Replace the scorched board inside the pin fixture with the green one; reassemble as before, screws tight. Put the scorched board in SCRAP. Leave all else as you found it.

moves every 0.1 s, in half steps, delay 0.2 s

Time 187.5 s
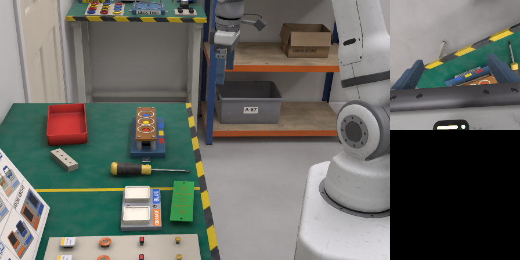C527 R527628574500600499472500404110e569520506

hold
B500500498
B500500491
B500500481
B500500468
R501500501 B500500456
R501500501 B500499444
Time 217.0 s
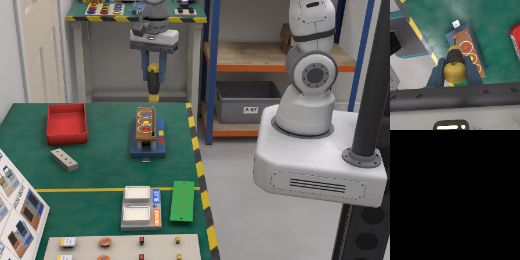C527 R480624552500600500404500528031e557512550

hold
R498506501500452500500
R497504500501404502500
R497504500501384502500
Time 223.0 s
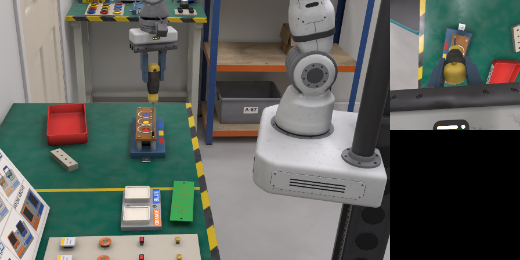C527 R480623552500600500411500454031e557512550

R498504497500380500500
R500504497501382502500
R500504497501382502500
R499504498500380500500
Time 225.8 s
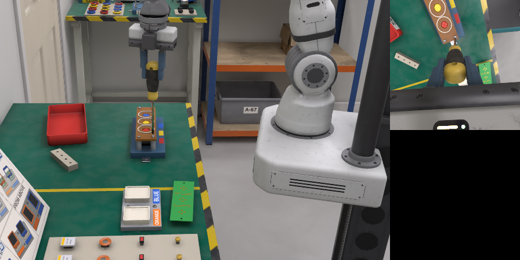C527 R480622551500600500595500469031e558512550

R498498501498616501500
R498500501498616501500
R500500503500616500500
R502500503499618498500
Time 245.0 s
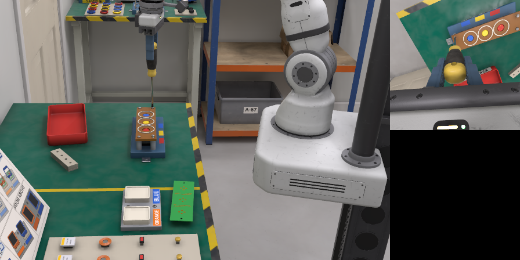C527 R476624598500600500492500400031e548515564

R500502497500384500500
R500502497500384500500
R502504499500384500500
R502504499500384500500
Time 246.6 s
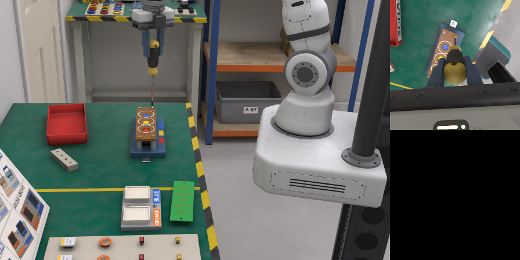C527 R477622597500600500591500542031e549515563

R498500501498616501500
R498500501498616501500
R498500501500616500500
R498498501499616498500
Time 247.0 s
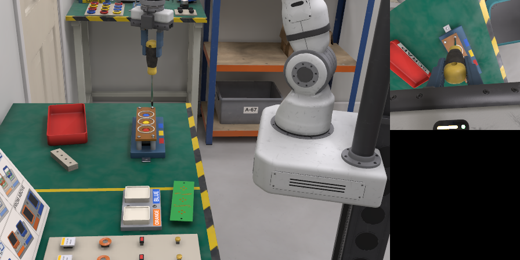C527 R476622597500600500591500459031e549515563

R498498501498618501500
R500500503498618501500
R501500502500616500500
R500500503500616500500
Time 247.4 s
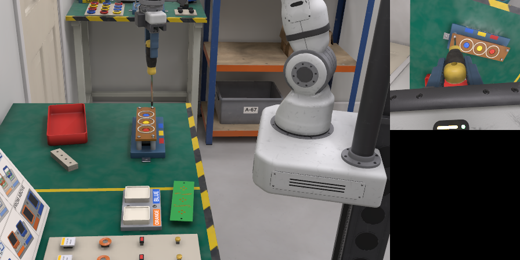C527 R476622598500600500529500404031e549515563

R500500503498616501500
R502498503498616501500
R503498500500618500500
R503500500500618500500
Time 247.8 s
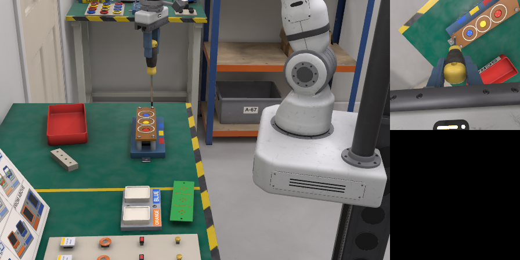C527 R476622598500600500447500416031e549515564

R503500500498616501500
R503500500498616501500
R503500500498616501500
R502502499500616500500
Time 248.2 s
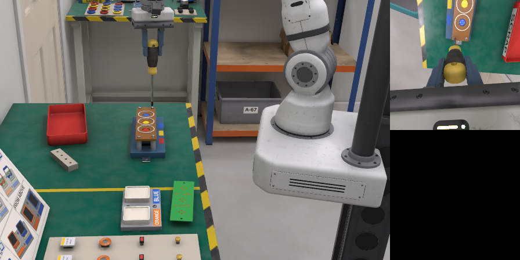C527 R476622599500600500401500486031e549515564

R502504499500610500500
R502508499500570500500
R502510499
R500508500498504501500
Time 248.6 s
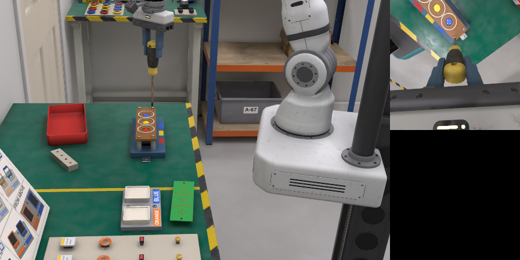C527 R477623598500600500421500561031e549515564

hold
hold
hold
R499504498500452500500
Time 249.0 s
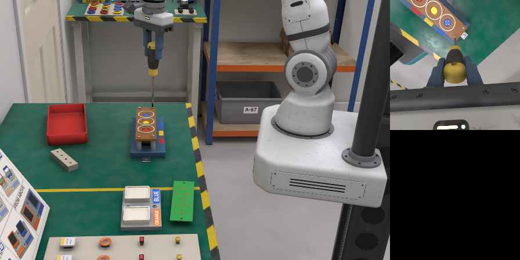C527 R477624599500600500424500565031e548515564

R497504500500404500500
R497504500500382500500
R497504500500380500500
R497504500500382500500
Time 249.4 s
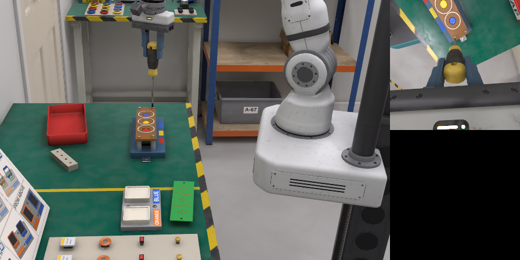C527 R477624599500600500404500527031e548515564

R497504500500382500500
R497504500500380500500
R498504497500380500500
R498504497500382500500
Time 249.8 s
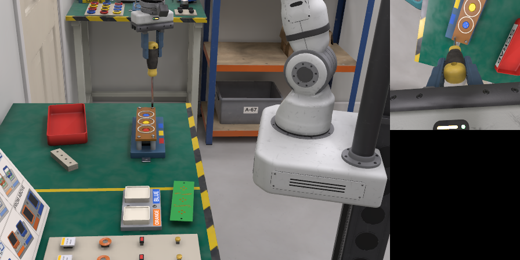C527 R476624599500600500417500444031e548515564

R498504497500382500500
R499504498498380501500
R500504497498380501500
R500504497500382500500
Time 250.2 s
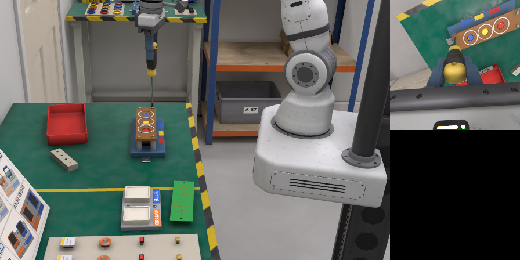C527 R476624598500600501488501401031e548515564

R499504496500382500500
R500504497500380500500
R500504497500380500500
R502504499500382500500
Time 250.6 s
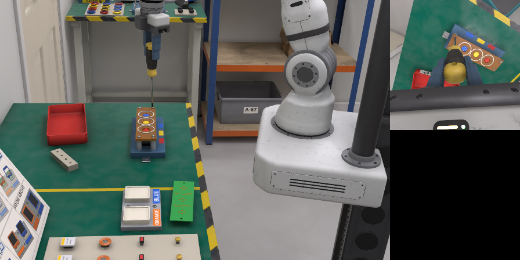C527 R476624598500600501567500426031e548515564

R502504499500382500500
R503504500500380500500
R503504500500380500500
R503504500500382500500
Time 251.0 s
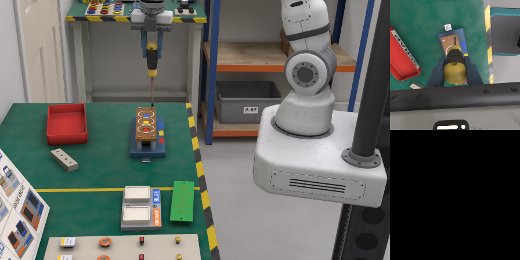C527 R476624597500600501600500503031e548515564

R503502500500390500500
R500496500500428500500
R500488500498478501500
R499488498498542501500
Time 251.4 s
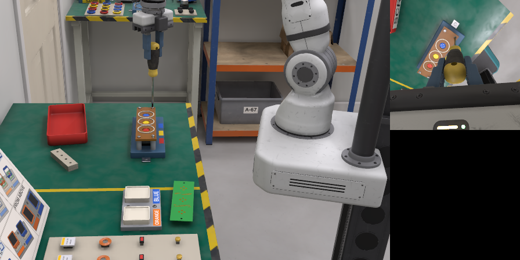C527 R477624597500600501568499574031e549515563

R500492500498590501500
R497498500500612500500
R497500500500616500500
R499500498500616500500
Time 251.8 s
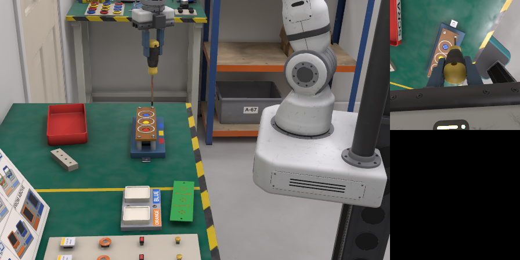C527 R477622597500600500590500543031e550515563

R498498501500616500500
R498498501498616501500
R498500501498618501500
R498500501497618500500
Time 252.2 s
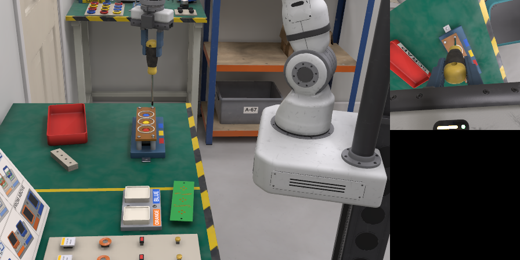C527 R476622597500600500592500460031e549515563

R500500503499616498500
R500500503500616500500
R500498503500616500500
R501498502498616501500
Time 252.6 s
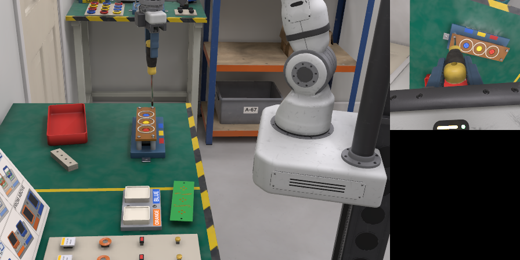C527 R476622598500600500529500404031e549515564

R501500502498618501500
R501500502500618500500
R501500502500616500500
R501500502498616501500
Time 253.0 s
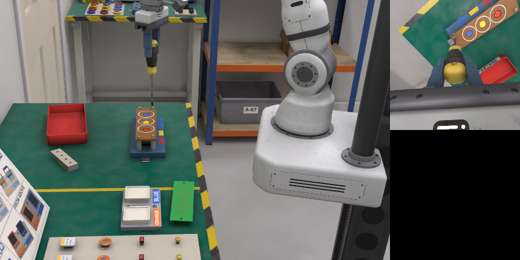C527 R476622598500600500446500416031e549515564

R503498500498616501500
R503498500500616500500
R503500500500616500500
R502502499498618501500
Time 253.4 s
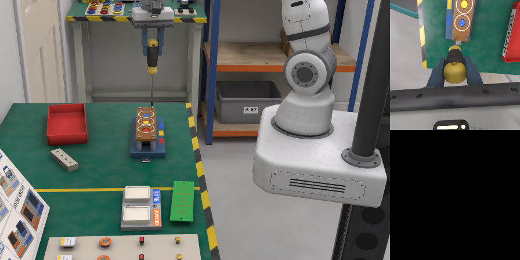C527 R476622598500600500401500485031e549515564

R502504499498610501500
R502508499500570500500
R502512499
hold
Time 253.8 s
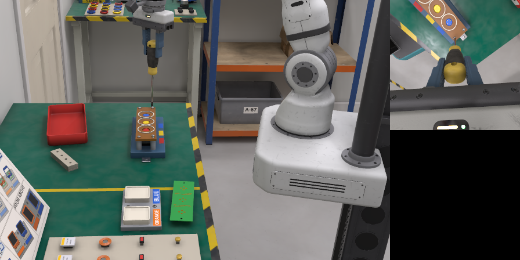C527 R477623598500600500421500561031e549515564

R500504500
hold
hold
R498504501500452500500
R498504501500404500500
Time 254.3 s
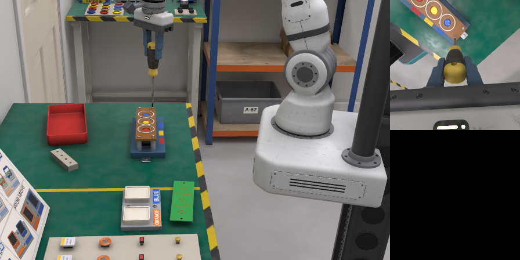C527 R477624598500600500424500565031e548515564

R497504500500384500500
R497504500500382500500
R497504500500382500500
R497504500500380500500
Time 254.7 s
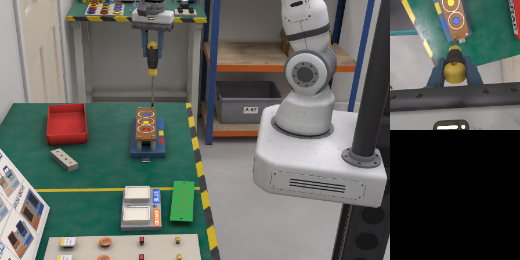C527 R477624598500600500400500505031e548515564

R499504498500380500500
R499504498500382500500
R498504497500382500500
R498504497500380500500
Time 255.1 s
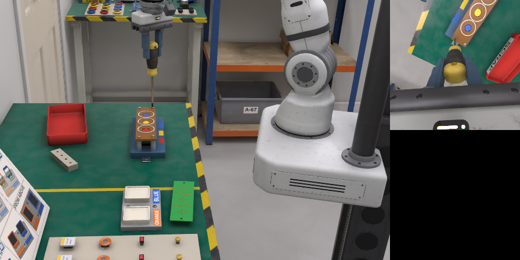C527 R476624598500600500431500428031e548515564

R498504497500380500500
R499504498498382501500
R500504497498382501500
R500504497500380500500
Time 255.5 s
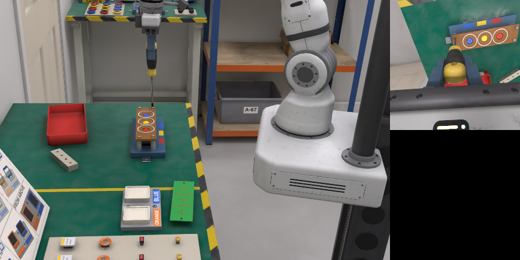C527 R476624598500600501510501400031e548515564

R500504497500380500500
R500504497500382500500
R502504499500382500500
R502504499500380500500
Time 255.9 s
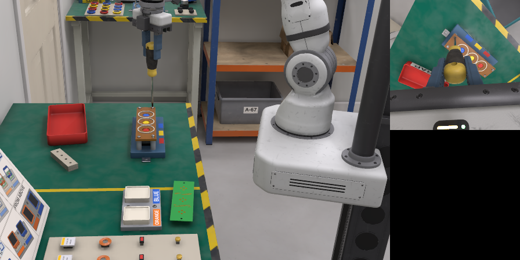C527 R476624598500600500582500442031e548515564

R502504499500380500500
R503504500500380500500
R503504500500382500500
R501502502500390500500
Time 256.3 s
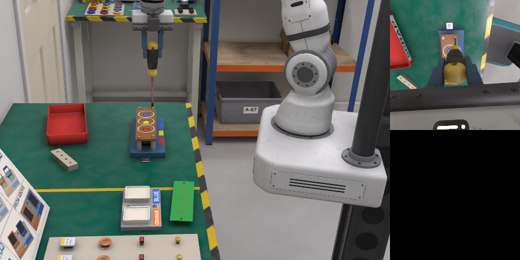C527 R476624597500600501597499524031e548515563

R501496502500428500500
R500490500498478501500
R500488500498542501500
R499492498500590500500
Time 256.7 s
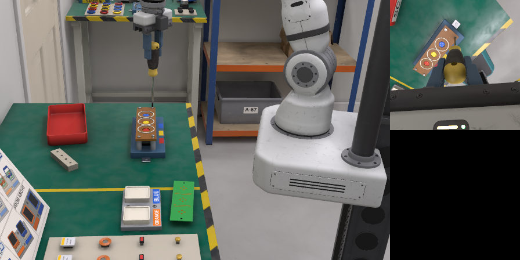C527 R477623598500600500564499577031e549515563

R497498500500612500500
R497500500500616500500
R500498500498616501500
R497498500498616501500
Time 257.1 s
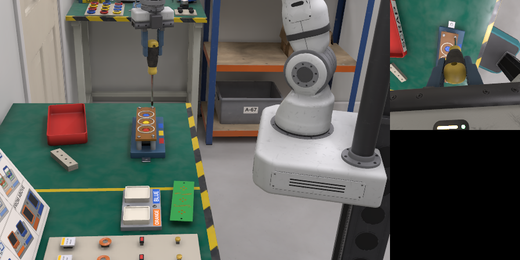C527 R476622597500600500597500523031e549515563

R498500501500618500500
R498500501499618498500
R498500501500616500500
R500500503500616500500
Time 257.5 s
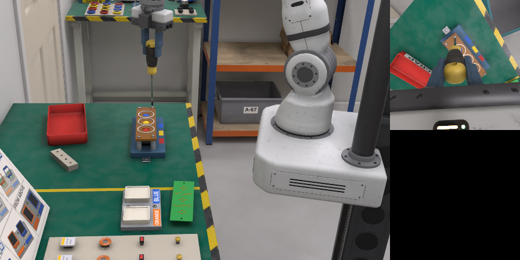C527 R476622598500600500580500441031e549515563

R500500503498616501500
R500498503498616501500
R501498502500616500500
R501498502500618500500
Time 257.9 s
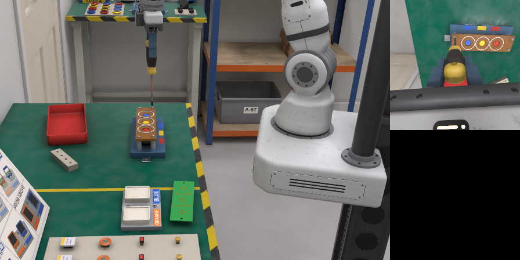C527 R476622598500600500508500400031e549515564

R501500502498618501500
R501500502498616501500
R503500500500616500500
R503500500500616500500
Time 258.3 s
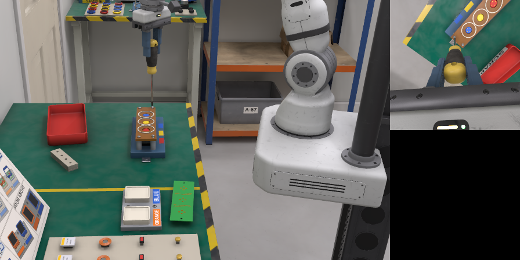C527 R476622598500600500429500429031e549515564

R503500500498616501500
R503498500498618501500
R502500499500618500500
R502504499500608500500
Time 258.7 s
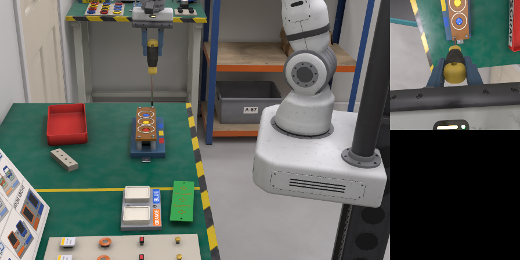C527 R476622599500600500400500507031e549515564

R502510499500568500500
R502512499500526500500
hold
hold
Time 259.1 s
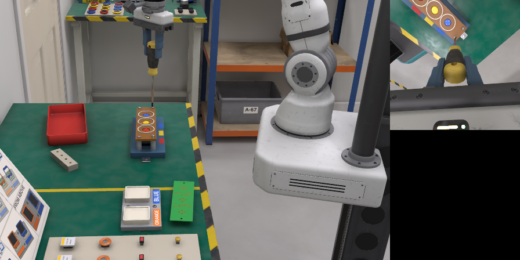C527 R477623598500600500423500564031e549515564

R500504500
hold
R500504500498492501500
R500506500500452500500
R498506501500408500500
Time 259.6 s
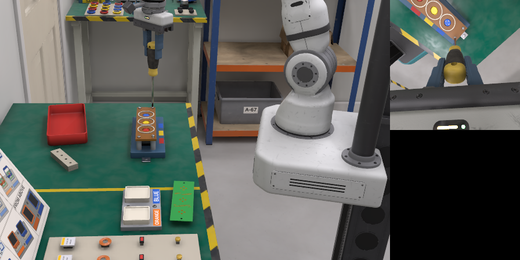C527 R477624598500600500423500564031e548515564

R497506500500386500500
R497506500500382500500
R497506500500382500500
R497506500500380500500
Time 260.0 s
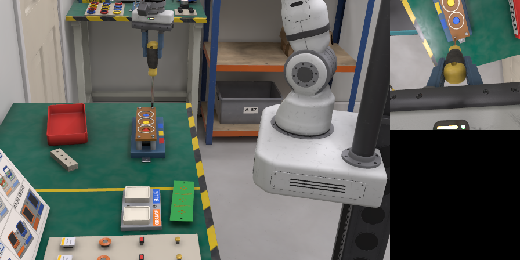C527 R477623598500600500400500505031e548515564

R497506500500380500500
R497506500500380500500
R498506497500382500500
R498506497500382500500
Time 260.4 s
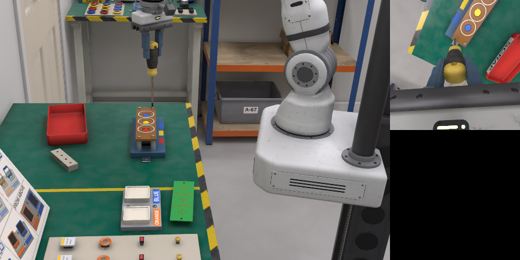C527 R476623598500600500431500428031e548515564

R498506497500380500500
R499506498500380500500
R500504497498382501500
R500504497500382500500
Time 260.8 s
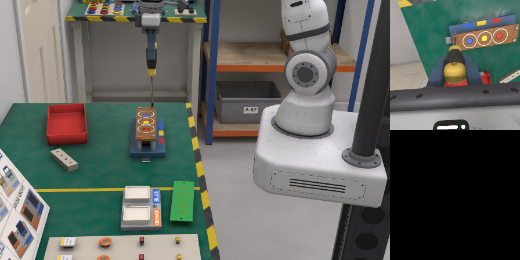C527 R476623598501600501510500400031e548515564

R500504497500380500500
R500504497500380500500
R502504499500380500500
R502504499500382500500
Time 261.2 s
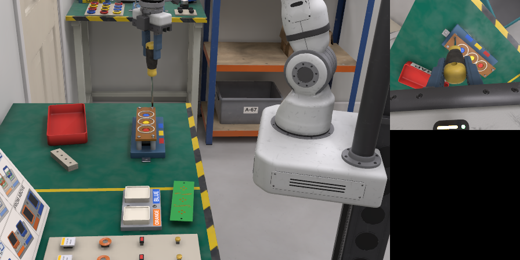C527 R476623598500600501582500442031e548515564

R502504499500382500500
R503504500500380500500
R503504500500380500500
R503504500500388500500
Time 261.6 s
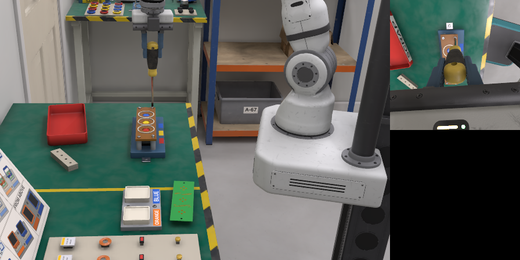C527 R476623597500600501597499524031e548515563

R501498502500428500500
R500490500498480501500
R500488500498542501500
R499492498498590501500
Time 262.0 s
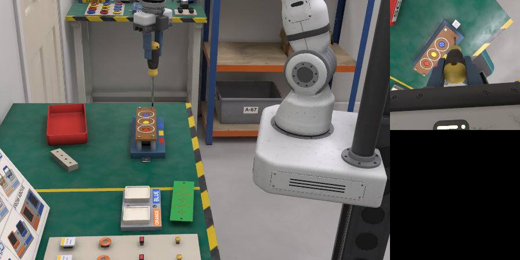C527 R477623598500600500564500577031e549515563

R497498500500612500500
R497500500500616500500
R497500500500616500500
R498498501498616501500
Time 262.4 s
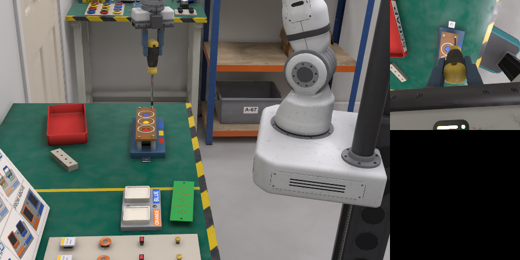C527 R476622597500600500597500522031e549515563

R498500501497616500500
R498500501499616498500
R498500501500618500500
R498498501500618500500
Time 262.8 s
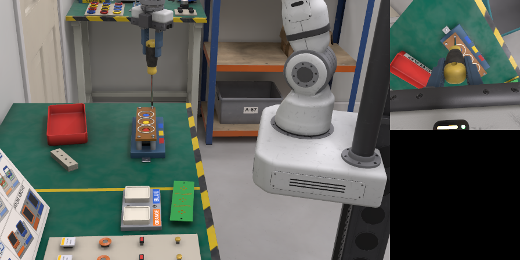C527 R476622598500600500581500441031e549515563

R501498502498616501500
R500500503498616501500
R501500502500616500500
R501500502500616500500
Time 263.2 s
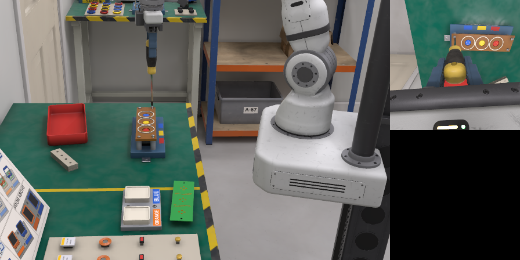C527 R476622598500600500508500400031e549515564

R501498502498618501500
R502498503498618501500
R504500502500616500500
R503500500500616500500
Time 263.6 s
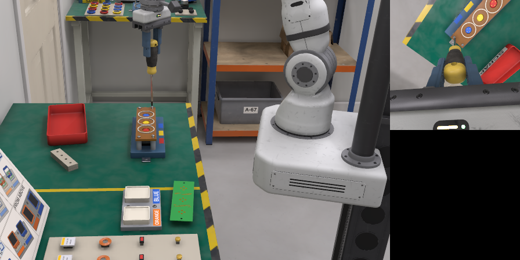C527 R476622598500600500429500429031e549515564

R502500499498616501500
R502500499498616501500
R502502499498618501500
R502504499500610500500
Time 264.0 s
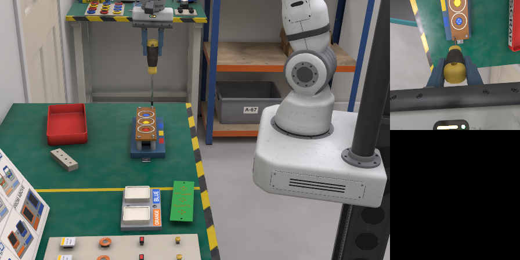C527 R477622598500600500400500507031e549515564

R502508499500568500500
R502510499500526500500
R500508500
hold
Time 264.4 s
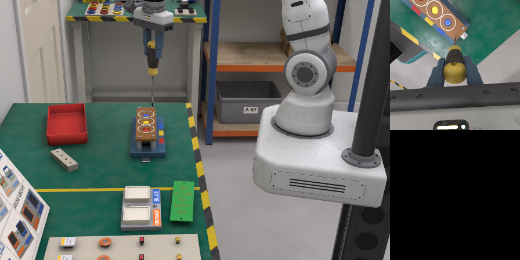C527 R477623598500600500423500564031e549515564

hold
R498506501500450500500
R498506501500404500500
R498506501500384500500
R497506500500382500500
